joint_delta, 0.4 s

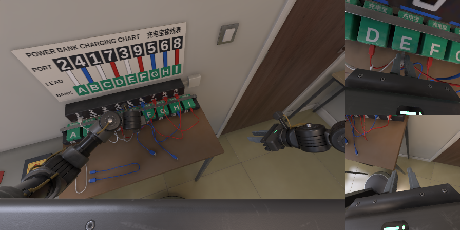R joints 60 77 -99 121 -21 -17 71, 420 -350 163, 43 40 -81, 68 -73 0, 27. L joints 24 20 -39 92 -46 -80 102, 541 193 56, 44 14 -89, 31 -95 0, 11. Torso joints 937. Base. Head 0 56. Camera 121 0 771, 56 0 -83, 0 -100 0

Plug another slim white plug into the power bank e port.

R501497501497497501502500 L514499499476503515492489 B500500500
